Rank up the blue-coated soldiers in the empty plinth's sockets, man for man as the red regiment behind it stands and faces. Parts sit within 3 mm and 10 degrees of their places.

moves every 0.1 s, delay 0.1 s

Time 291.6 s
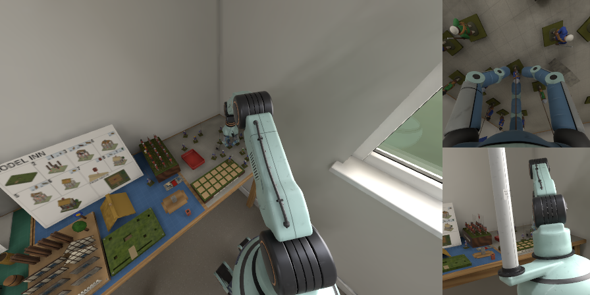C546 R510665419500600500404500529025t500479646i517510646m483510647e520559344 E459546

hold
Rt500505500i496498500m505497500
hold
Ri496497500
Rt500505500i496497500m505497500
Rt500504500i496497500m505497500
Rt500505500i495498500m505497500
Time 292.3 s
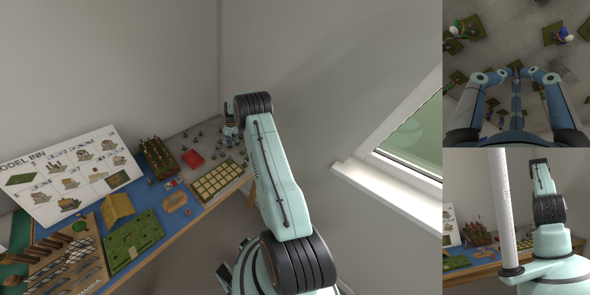C546 R510665419500600500404500529015t500484646i514508647m487508647e520559344 E459546

Rt500505500i495498500m505497500
Rt500499500i499500500m505497500
Rt500502499i496497498m504498498
Rt500505497i492495495m508496495
Rt500508496i490494494m508496494
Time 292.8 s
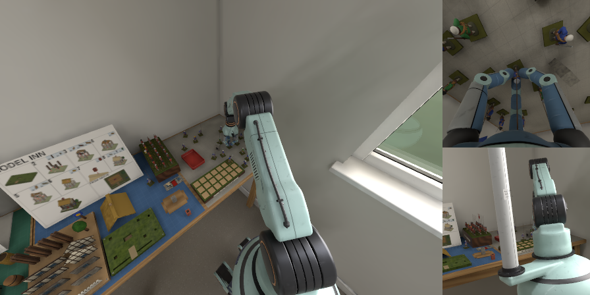C546 R510665419500600500404500529008t500487647i511506648m492504648e520559344 E459546

Rt500507497
R500499500t500506497m507498496
R500496500
R500493500
R501491500
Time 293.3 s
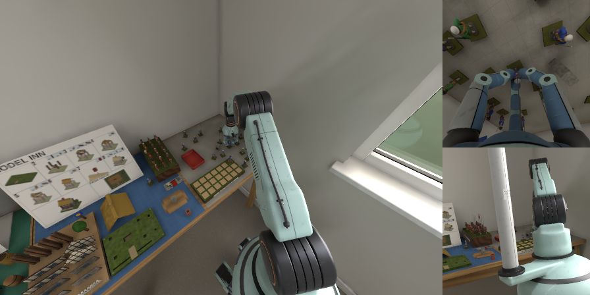C546 R510664419500600500404500529005t500489646i511506647m492503646e520558344 E459546

R501492500
hold
hold
Ri491493495m507500497
hold
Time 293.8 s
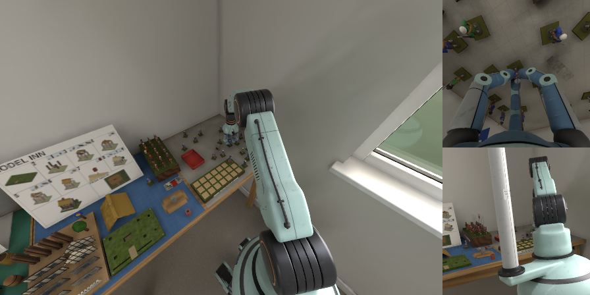C546 R511662419500600500404500529005t500489646i511506647m492503646e520557343 E459546

R500495500
R500487500
R499474497500498500500
R498459491500493500500
R496455481499485500500
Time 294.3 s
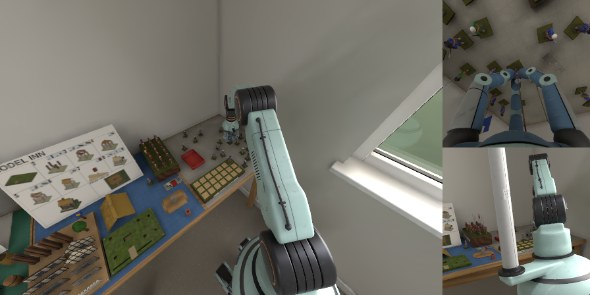C546 R510653418500600500404500527005t500489646i511506647m493504646e521554341 E459546

R494460470498475500500
R492472461498467500500
R491487456497463500500
R490496453497461500500
R490500453497461499500i491492494m507501497
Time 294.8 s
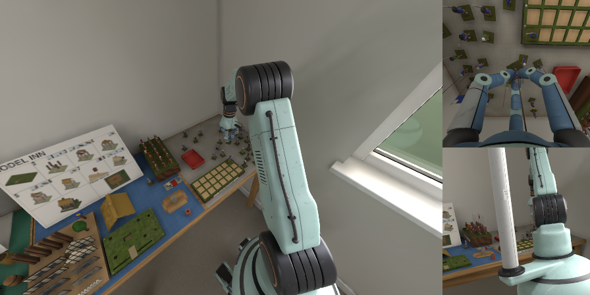C546 R506638396501600497407500465005t500489646i511506647m493504646e519532324 E459546

R490501452497461499500
R491502453497461499500
R491508455498462498500
R491518457498464498500
R493528465498471499500
